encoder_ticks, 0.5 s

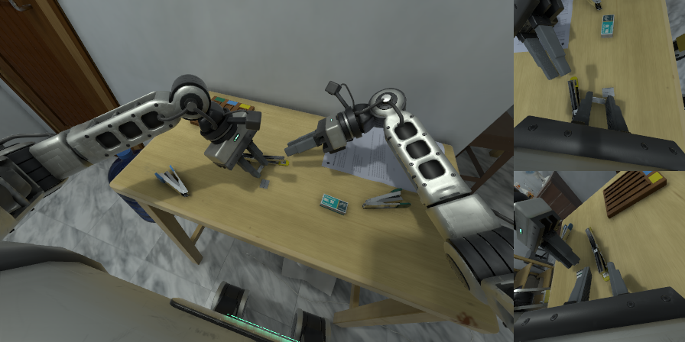R joints 47 10 -40 69 -92 84 -41, 478 49 49, -22 80 -56, 92 -3 -40, 30. L joints 39 48 -46 117 -104 74 -56, 401 110 44, 12 -54 -83, -93 23 -29, 24. Torso joints 305. Base. Head 18 52. Camera 111 23 421, 58 18 -79, 30 -95 0
2588,2158,1598,2828,998,2999,1579,30,2488,2597,1524,3384,862,2891,1410,24,305,0,0,2048,2248,2643

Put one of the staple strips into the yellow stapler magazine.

2681,2070,1606,2582,1086,3076,1920,30,2514,2635,1489,3445,732,2807,1073,23,305,0,0,2048,2248,2643
